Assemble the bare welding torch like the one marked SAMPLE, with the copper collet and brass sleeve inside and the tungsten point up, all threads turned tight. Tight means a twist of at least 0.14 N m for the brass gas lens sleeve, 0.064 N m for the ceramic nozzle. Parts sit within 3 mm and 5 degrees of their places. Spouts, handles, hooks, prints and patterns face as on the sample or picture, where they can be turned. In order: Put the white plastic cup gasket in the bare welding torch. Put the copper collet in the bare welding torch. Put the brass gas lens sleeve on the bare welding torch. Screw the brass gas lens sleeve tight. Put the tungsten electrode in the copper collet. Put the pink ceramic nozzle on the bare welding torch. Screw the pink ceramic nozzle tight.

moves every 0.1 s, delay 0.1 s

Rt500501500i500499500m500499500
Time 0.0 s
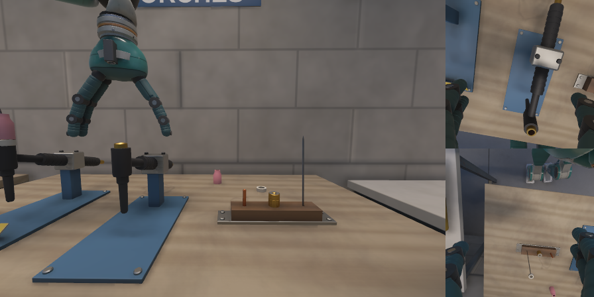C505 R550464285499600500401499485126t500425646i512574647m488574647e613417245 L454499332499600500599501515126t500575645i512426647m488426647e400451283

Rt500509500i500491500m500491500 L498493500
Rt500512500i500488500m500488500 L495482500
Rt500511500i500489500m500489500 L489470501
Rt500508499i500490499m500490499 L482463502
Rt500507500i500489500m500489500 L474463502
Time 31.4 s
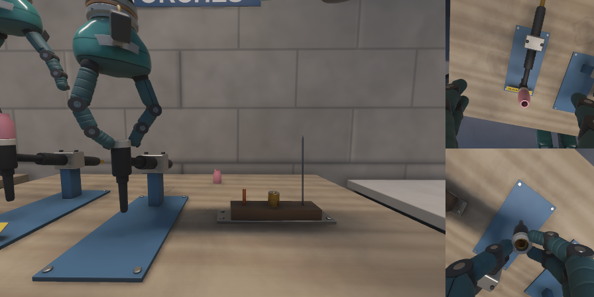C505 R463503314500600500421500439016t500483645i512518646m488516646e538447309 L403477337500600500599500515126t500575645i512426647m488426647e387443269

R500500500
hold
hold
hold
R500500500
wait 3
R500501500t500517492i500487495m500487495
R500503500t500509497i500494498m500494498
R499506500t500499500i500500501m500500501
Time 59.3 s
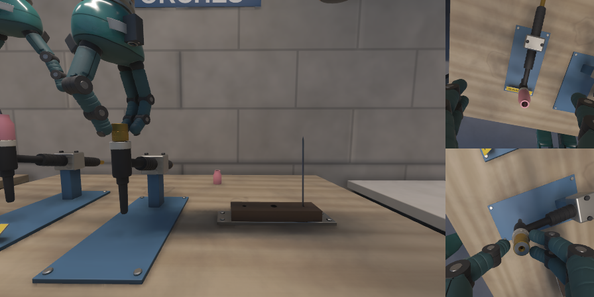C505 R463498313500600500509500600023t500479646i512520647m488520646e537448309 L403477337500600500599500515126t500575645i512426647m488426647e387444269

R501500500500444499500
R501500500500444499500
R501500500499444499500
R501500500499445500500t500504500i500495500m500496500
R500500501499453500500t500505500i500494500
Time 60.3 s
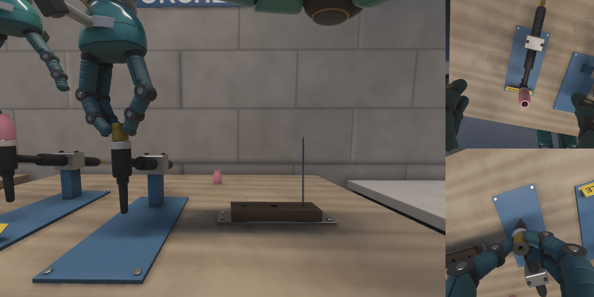C505 R463498313500600500403500525013t500483646i512513647m488514647e537453310 L403477337500600500599500515126t500575645i512426647m488426647e387444269

R500500501500503500500t500510496i500493497m500495498
R500500500500515500500t500517493i500488495m500491496e501495499
R500500500500529500500t500521490i500484493m500487494
R500500500500542501500m500487494
R499500500501552501500
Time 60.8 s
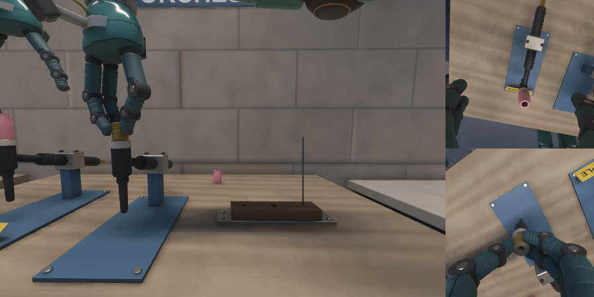C505 R463498313500600500421500561009t500486645i512511646m488513646e537451310 L403477337500600500599500515126t500575645i512426647m488426647e387443269

R499500500501556500500
R499500500501557500500
R499499500501557501500
R499499500500557501500e500490497 Le500501500
R499500500500557501500
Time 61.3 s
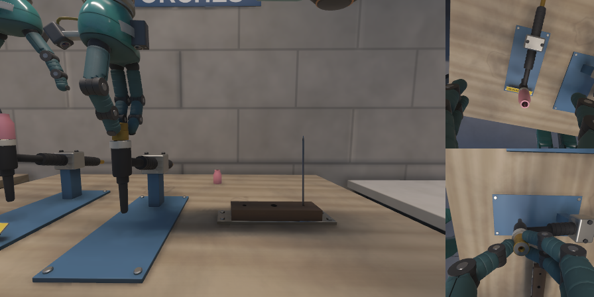C505 R463498313500600500515500599009t500486645i512511646m488513646e537447309 L403477337500600500599500515126t500575645i512426647m488426647e387443269

R499499500501556500500
R499499500501556500500m500485494
R499500500501557501500
R499499500500557501500
R499499500500557501500e499489496
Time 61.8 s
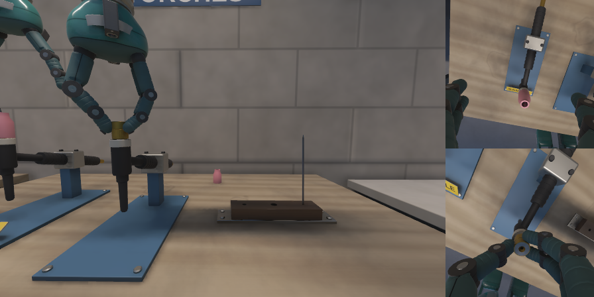C505 R462498313500600500590500544008t500487645i512511646m488513646e537444307 L403476337500600500599500515126t500575645i512426647m488426647e387443269

R499500500501557501500
R499499500501556501500
R499499500500556501500
R499500500500557501500
R499499500501557501500e499486493
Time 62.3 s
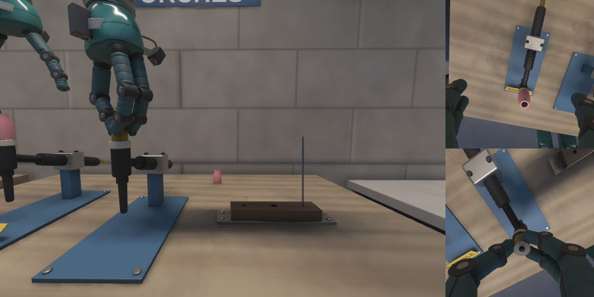C505 R463498314500600500575500434008t500487645i512512647m488513646e537438305 L403477337500600500599501515126t500575645i512426647m488426647e387443269

R499499500501556500500
R499499500500557501500t500517492
R499499500500557501500
R499499499501556501500
R499499499501556501500
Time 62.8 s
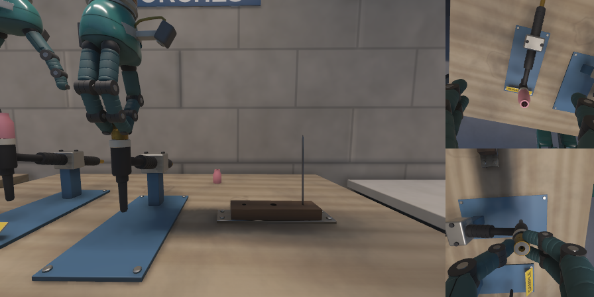C505 R463498314500600500478500402009t500486645i512512647m488513646e536431302 L403476337500600500599501515126t500575645i512426647m488426647e387443269

R499499500501557501500e497485490
R499499500501556501500
R499499500501547500500
R498499500500536500500t500514494i500489496m500490496
R499499500500520501500t500505498i500496499m500496499
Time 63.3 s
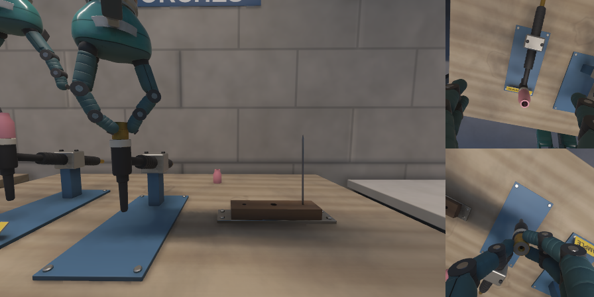C505 R464498314501600500409500459009t500486645i512511646m488513646e535425297 L403476337500600500599500515126t500575645i512426647m488426647e387443269

R499499501500504501500t500499500i500501500m500501500
R499499501500496500500t500498500i500502500m500502500
R499500501500492500500t500498500i500503500m500504500
R499500501500481500500t500497500i500504500m500505500
R500500501500469499500t500496499i500507499m500505500
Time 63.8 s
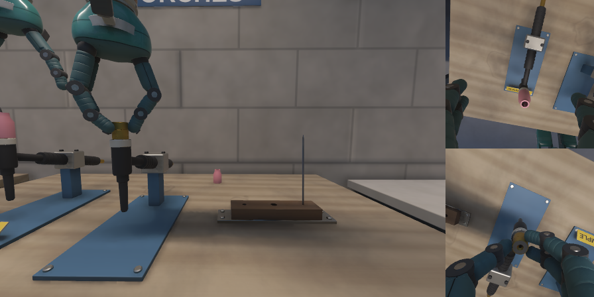C505 R463498314500600500413500450016t500482646i512515647m488516646e535426298 L403476337500600500599500515126t500575645i512426647m488426647e387443269

R500501501500456499500t500495499
R499501500499446500500t500498500i500503500
R499500500499442500500
R499500500500442499500
R499500500500441499500e500509505
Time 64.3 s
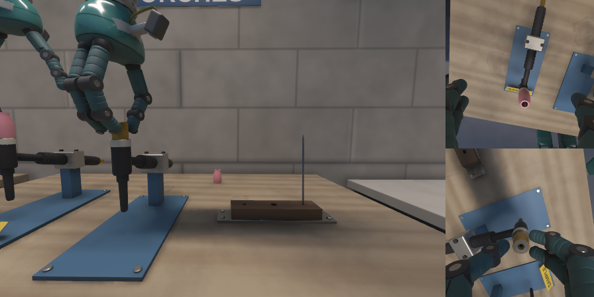C505 R463498314500600500483500402024t500479646i512520647m488519646e537431302 L403477337500600500599500515126t500575645i512426647m488426647e387443269

R499501500499442499500
R499500500499441500500
R499501499500441500500
R500500499500441500500
R500500499499442499500
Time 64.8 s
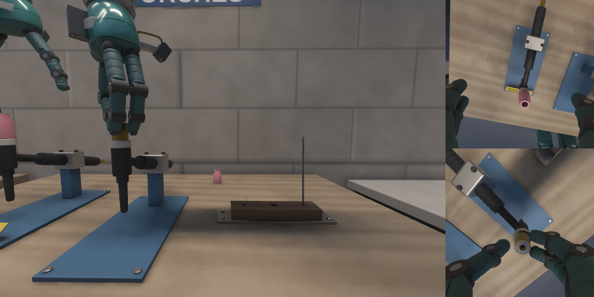C505 R462498314500600500586500450024t500479646i512520647m488519646e537439305 L403477337500600500599500515126t500575645i512426647m488426647e387443269

R500500499499441499500
R500501499500441500500e500507503
R500500499500441500500
R500500499500441499500
R500500499499442499500
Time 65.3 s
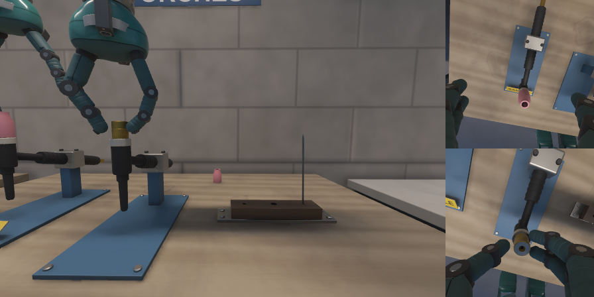C505 R462497314500600500589500545024t500479646i512520647m488520646e537442307 L403476337500600500599500515126t500575645i512426647m488426647e387443269

R501500499499442500500
R501500499499442500500
R501500500500443499500t500505500i500495500m500496500
R501500500500451499500m500495500e500503501
R501500500499462500500t500506500i500494500
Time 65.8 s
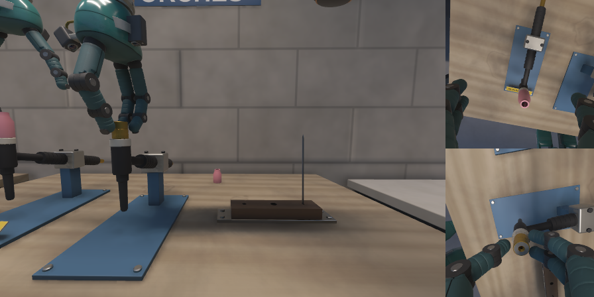C505 R463498313500600500503500600020t500481646i512518647m488518646e537448309 L403476337500600500599500515126t500575645i512426647m488426647e387443269

R500500500499478500500t500506500i500494500m500495500
Rt500506500i500494500m500495500
Rt500501499i500499499m500499500
Rt500510495i500493497m500493497
R500501500500502500500t500519490i500486494m500486494
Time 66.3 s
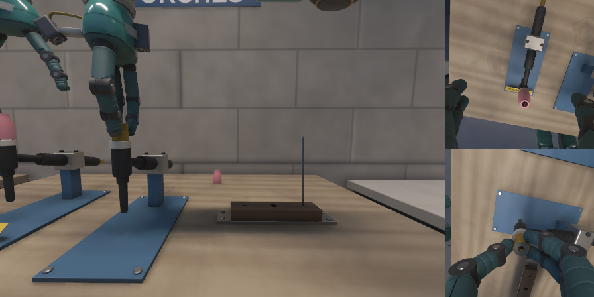C505 R463498313500600500476500597011t500485646i512513647m488514647e537449309 L403477337500600500599500515126t500575645i512426647m488426647e387443269

R500501500501513500500t500526486i500481491m500481491
R500500500501527500500i500483492
R500500501500539500500m500481491
R500499501500548501500
R500499501501551501500
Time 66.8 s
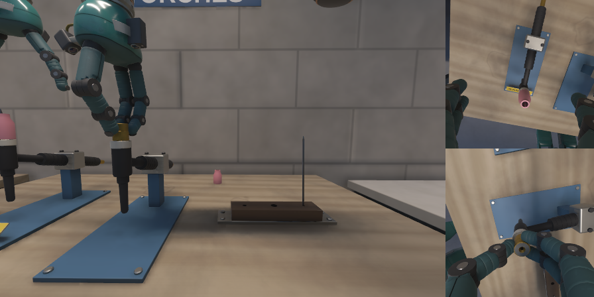C505 R463498313500600500531500595007t500487645i512510646m488514646e537447308 L403477337500600500599500515126t500575645i512426647m488426647e387443269

R500500501501552500500e500489496
R500500501500553500500
R500499500500553501500
R500499500501552501500
R500499500501550500500
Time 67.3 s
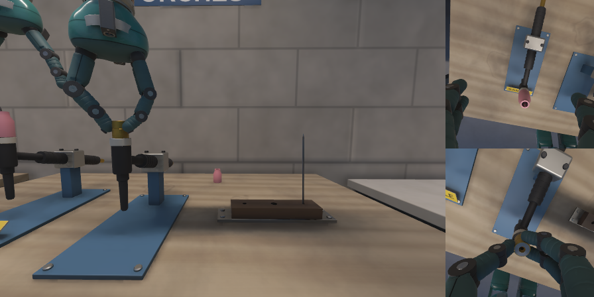C505 R462498314500600500596500527007t500487645i512510646m488514646e537442307 L403476337500600500599500515126t500575645i512426647m488426647e387443269

R500499500500544500500
R500499500500536501500
R500499499501534501500
R500499499501535500500
R499499499500536500500
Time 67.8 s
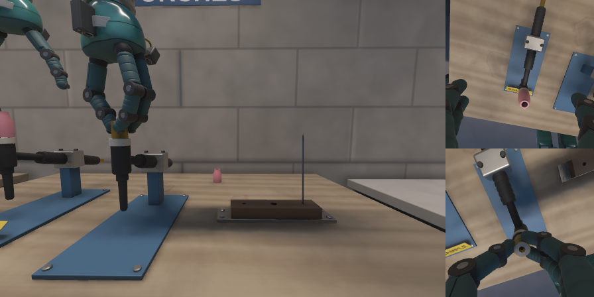C505 R463498314500600500589500455007t500487645i512510646m488514646e537439306 L403476337500600500599500515126t500575645i512426647m488426647e387443269

R499499499500536501500
R499499499501536501500e500491496
R499499499501536501500
R499499499500536501500
R499499499500536501500
